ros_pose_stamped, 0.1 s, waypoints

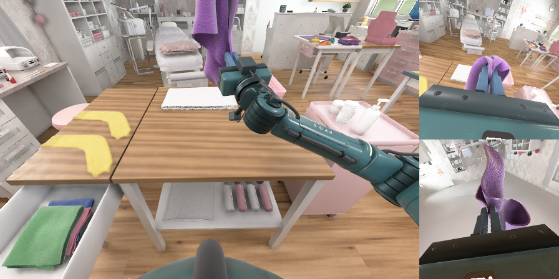R 589 -56 1162, 94 23 25, -23 97 -2, 8. L 592 -23 1371, 97 -2 -26, -1 -100 2, 7. Base. Head 0 40. Camera 114 0 1281, 77 0 -64, 0 -100 0
right_pose: {position: {x: 0.5894, y: -0.0558, z: 1.1623}, orientation: {x: -0.079, y: 0.606, z: 0.085, w: 0.787}}
right_gripper: {position: 0.0079}
left_pose: {position: {x: 0.5918, y: -0.0230, z: 1.3710}, orientation: {x: 0.792, y: 0.001, z: 0.610, w: 0.014}}
left_gripper: {position: 0.0074}
base: {forward: 0.0000, left: 0.0000, turn_left: 0.000}
head: {pan: 0.002, tilt: 0.700}

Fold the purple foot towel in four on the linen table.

right_pose: {position: {x: 0.5888, y: -0.0559, z: 1.1622}, orientation: {x: -0.079, y: 0.606, z: 0.085, w: 0.787}}
right_gripper: {position: 0.0004}
left_pose: {position: {x: 0.5917, y: -0.0229, z: 1.3712}, orientation: {x: 0.792, y: 0.000, z: 0.610, w: 0.014}}
left_gripper: {position: 0.0071}
base: {forward: -0.0005, left: -0.0002, turn_left: 0.001}
head: {pan: -0.006, tilt: 0.698}
